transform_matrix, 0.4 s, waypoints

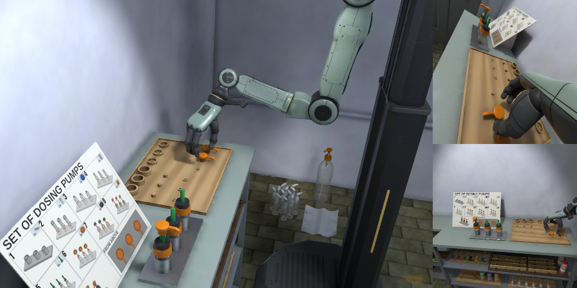R 521 75 58, 0 1 -100, 63 78 1, 55, tips 19 19 149, 31 93 150, 8 93 149, -13 48 80. Camera 267 1446 883, 13 -86 -50, -98 -17 4
matrix: -0.776 0.631 0.001 0.521 0.631 0.776 0.006 0.075 0.004 0.005 -1.000 0.058; gripper: 0.055; thumb: 0.019 0.019 0.149; index: 0.031 0.093 0.150; middle: 0.008 0.093 0.149; ring: -0.013 0.048 0.080

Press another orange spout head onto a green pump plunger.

matrix: -0.776 0.631 0.001 0.520 0.631 0.776 0.000 0.075 0.000 0.001 -1.000 0.052; gripper: 0.053; thumb: 0.019 0.021 0.149; index: 0.031 0.091 0.150; middle: 0.008 0.092 0.149
